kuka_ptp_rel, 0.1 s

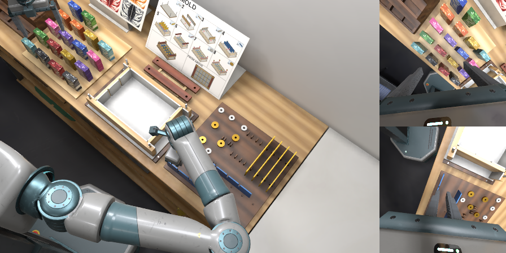R joints 78 79 -81 134 -94 89 -38, 411 -395 143, 0 1 -100, 100 4 1, 20. L joints 91 51 -82 103 -87 98 -88, 598 306 223, 0 0 -100, 64 -76 0, 128. Torso joints 760. Camera 45 -619 1379, 36 19 -91, 47 -88 0

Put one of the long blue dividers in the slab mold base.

R: PTP_REL {A1 -0.56, A2 2.62, A3 0.24, A4 -0.74, A5 0.24, A6 -0.49, A7 -0.09}
